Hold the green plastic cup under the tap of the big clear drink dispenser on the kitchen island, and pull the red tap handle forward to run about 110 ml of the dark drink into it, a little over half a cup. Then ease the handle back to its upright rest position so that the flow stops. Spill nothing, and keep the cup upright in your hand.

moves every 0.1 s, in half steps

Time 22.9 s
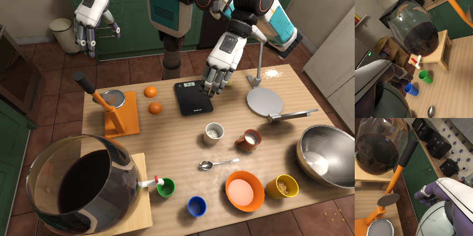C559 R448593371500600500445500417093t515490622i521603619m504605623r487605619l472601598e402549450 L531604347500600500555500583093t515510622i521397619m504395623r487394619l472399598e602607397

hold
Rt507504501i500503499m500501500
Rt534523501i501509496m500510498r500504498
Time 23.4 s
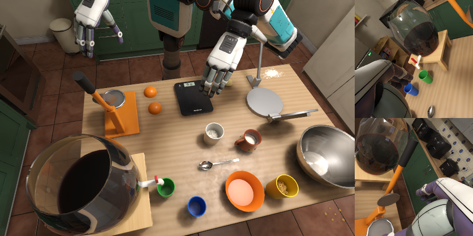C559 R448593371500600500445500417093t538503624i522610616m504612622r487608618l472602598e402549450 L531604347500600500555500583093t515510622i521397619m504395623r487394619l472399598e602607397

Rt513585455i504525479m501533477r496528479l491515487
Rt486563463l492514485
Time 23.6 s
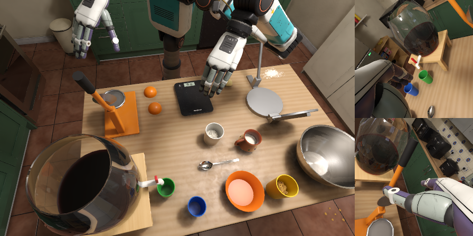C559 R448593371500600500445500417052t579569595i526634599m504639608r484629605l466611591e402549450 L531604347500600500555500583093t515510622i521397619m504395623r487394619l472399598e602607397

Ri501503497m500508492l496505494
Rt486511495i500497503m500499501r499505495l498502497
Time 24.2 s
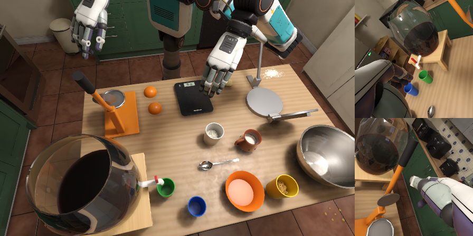C559 R448593371500600500445500416000t550591589i528623608m504572621r490586618l466592601e402549450 L531604347500600500555500583093t515510622i521397619m504395623r487394619l472399598e602607397

Rt482487507i501489507m501458458r500440455l516437466
Rt490494502i500495503r501480470l512472465
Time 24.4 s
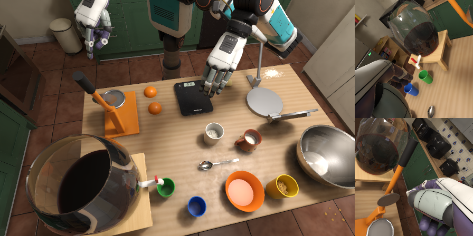C559 R448593371500600500445500417000t536581594i529613615m505533585r489531585l477535583e402549450 L531604347500600500555500583093t515510622i521397619m504395623r487394619l472399598e602607397

Rt498498500i500497501m500497491r502496490l505494483
Rt500499500i498499500m500498493r501499494l502500498
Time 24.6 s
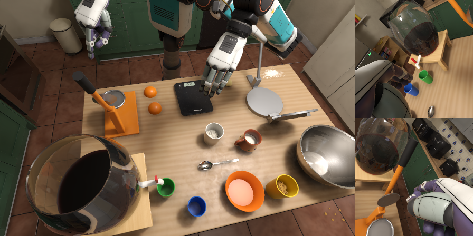C559 R448593371500600500445500417000t533579595i529611616m505530579r491527575l481529567e402549450 L531604347500600500555500583093t515510622i521397619m504395623r487394619l472399598e602607397

Ri495513492m500499495
Ri497514492r500499496l500500502
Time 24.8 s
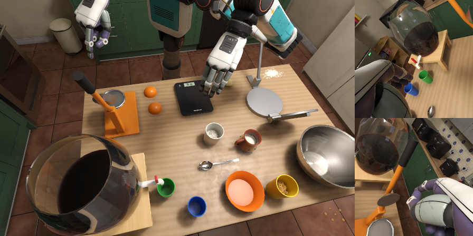C559 R448593371500600500445500417000t533579595i527614614m505529575r491527573l481529567e402549450 L531604347500600500555500583093t515510622i521397619m504395623r487394619l472399598e602607397

Rt500499500i499514491
Ri501512491
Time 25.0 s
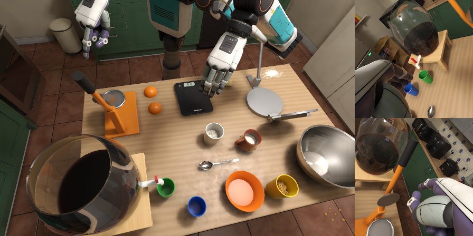C559 R448593371500600500445500416000t533579595i525623609m505529574r491527572l481529568e402549450 L531604347500600500555500583093t515510622i521397619m504395623r487394619l472399598e602607397

Ri501510491
Ri501508492
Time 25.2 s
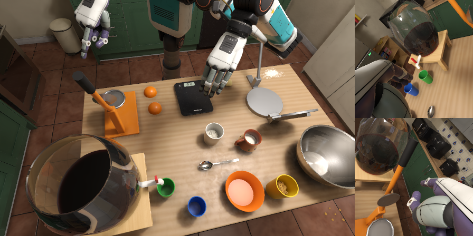C559 R448593371500600500445500416000t533578595i526632601m505529574r491526571l480529568e402549450 L531604347500600500555500583093t515510622i521397619m504395623r487394619l472399598e602607397

Ri500505494
Ri500505494
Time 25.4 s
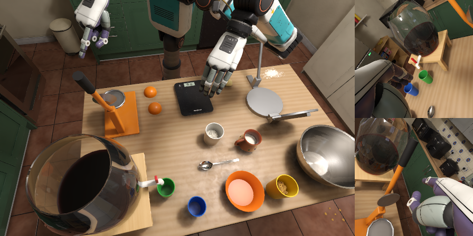C559 R448593371500600500445500416000t533578595i526636597m505529574r491526571l480529568e402549450 L531604347500600500555500583093t515510622i521397619m504395623r487394619l472399598e602607397

Ri500504495
hold
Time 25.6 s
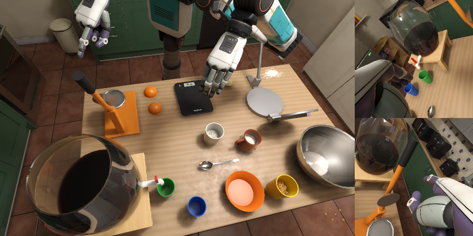C559 R448593371500600500445500416000t533578595i526639594m505529574r491526571l480529568e402549450 L531604347500600500555500583093t515510622i521397619m504395623r487394619l472399598e602607397

hold
R510498500496498496500 L496498490500494506500t500498500i500502501m500502500r500502500l500501501
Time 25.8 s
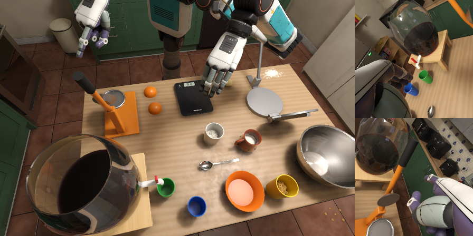C559 R448593371500600500445500416000t533578595i526640593m505529574r491526571l480529568e402549450 L531604347500600500555500583093t515510622i521397619m504395623r487394619l472399598e602607397

R522496500492498490500 L492498478500488510500t500495500i500504501m500505500r500505500l500503502
R530494496488496486500 L490500468498482516500i500504501m500505500r500505500
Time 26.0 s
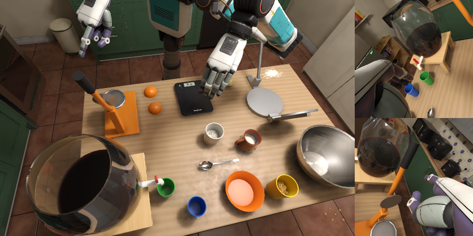C559 R450593370504600497446500416000t533578595i526640592m505529574r491526571l480529568e402550450 L530604345496600500551502586093t515507622i521399620m504397623r488397620l472400599e602606397

R536494492486494484500 L488500460498478520500t500496500m500505500r500504500l500503502
R540492484484494480500 L484500456500476522500
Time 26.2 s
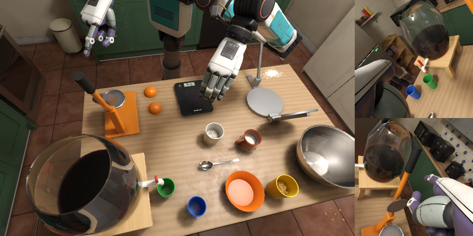C559 R454592369510599492448498415000t533578595i526640592m505529574r491526571l480529568e401551450 L529604340489599499544506590088t515505622i521401620m504401623r488400620l472402600e602607397

R540492480482494478500 L482498452500474524500
R538494476482494480500 L482500450498474524500t500499500i500501501
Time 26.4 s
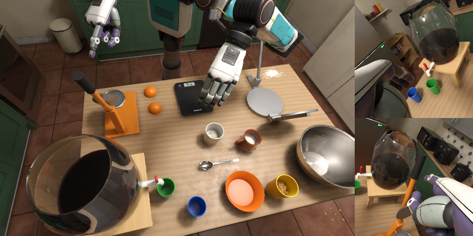C559 R458592367516598488449497414000t533578595i526640592m505529574r491526571l480529568e400553450 L527604337483598498537508593087t515504622i521401620m504402623r488401620l472403601e602605397

R538494472482494480500 L482500452498474524500t500498500i500503501m500501500r500502500l500501501
R536496468480494478500 L484498452498474526500t500499500i500501501m500499500r500501500l501500500
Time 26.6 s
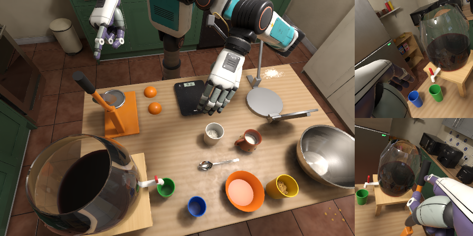C559 R464591363525595480451495413000t533578595i526640592m505529574r491526571l480529568e400555448 L524604329472596495524512596085t515503622i521402621m504402623r488402620l472403601e602603396

R534496468480494478500 L482500452498472526500m500499500
R532496468482494478500 L480500452498472524500r500499500
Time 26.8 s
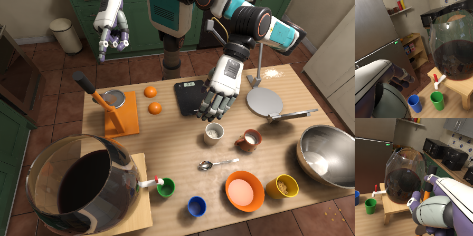C559 R468590359534590474452492412000t533578595i526640592m505529574r491526571l480529568e400558447 L522604324463593492512514598085t515503622i521402621m504402623r488402620l472403601e602601396

R532496466482494478500 L480498452498474524500
R530498464482494478500 L484498452498472524500l499500500e510384514
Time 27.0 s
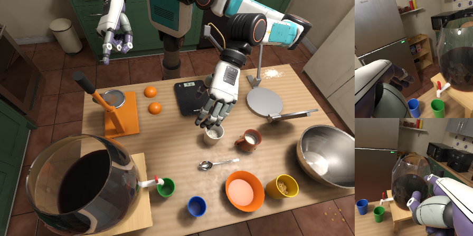C559 R472590355542585469454490412000t533578595i526640592m505529574r491526571l480529568e400561445 L519604318456589487501515599085t515503622i521402621m504401623r488401620l473403601e603593396

R530498464480494478500 L484500452498472524500e496382508
R528496464480494478500 L480502454498474524500e480414494
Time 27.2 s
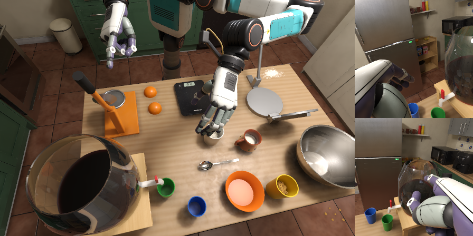C559 R475589351549579464455488412000t533578595i526640592m505529574r491526571l480529568e400565443 L518604313450585482489515598085t515503622i521402621m504401623r488401620l472403601e603579397

R528498460482494478500 L478500452498474526500
R528498460482494480500 L480500452498472526500
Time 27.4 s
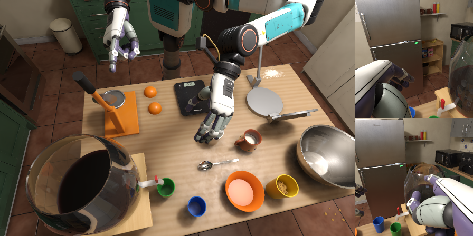C559 R478589347554574461456486412000t533578595i526640592m505529574r491526571l480529568e400570441 L516604309446581478481514597085t515503622i521402621m504401623r488401620l472403601e600572396

R528498460480494480500 L480502452498472524500
R528498462480494478500 L478500454498474524500
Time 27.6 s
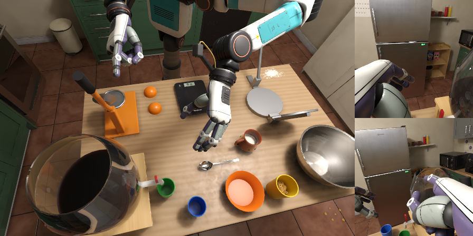C559 R482588341562565456457482412000t533578595i526640592m505529574r491526571l480529568e401574438 L513604301440574470467511594085t515503622i521402621m504401623r488401620l471403601e596568393

R528498462482494478500 L480500454498474524500
R526498464484496480500 L482500458500474524500
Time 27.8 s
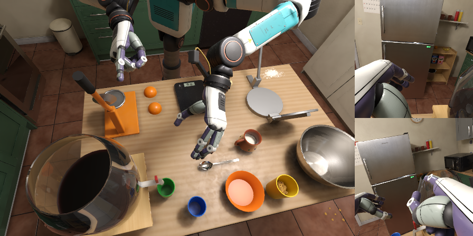C559 R485588337568557454458480412000t533578595i526640592m505529574r491526571l480529568e403580436 L510604296437569463457508590085t515503622i521402621m504401623r488401620l471403601e591566390

R524498468484496482500 L484500462500478522500
R520498476486496486500 L486500470498482518500
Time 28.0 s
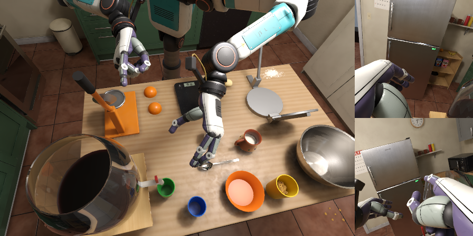C559 R488587333573549452458477412000t533578595i526640592m505529574r491526571l480529568e405585434 L508604291435563458449504586085t515503622i521402621m504401623r488401620l471403601e587564387

R516498482490498488500 L488500476498484512500
R514498488492498490500 L492498484498488510500
